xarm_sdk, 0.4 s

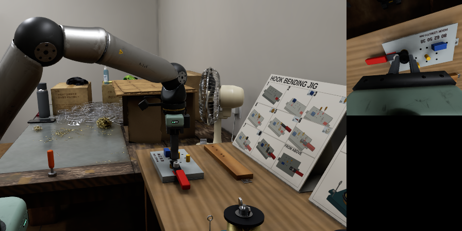R 578 76 66, 0 0 -100, 17 99 0, 25. Base. Camera 376 -798 374, 22 95 -21, 97 -23 -1
arm.set_servo_cartesian([577.9, 75.5, 65.7, 180.0, 0.1, 170.3])
arm.set_gripper_position(193)
base.move(0.0, 0.0, 0.0)

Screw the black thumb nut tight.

arm.set_servo_cartesian([577.9, 75.4, 65.7, 180.0, 0.1, 118.7])
arm.set_gripper_position(113)
base.move(-0.2, 0.0, 0.0)
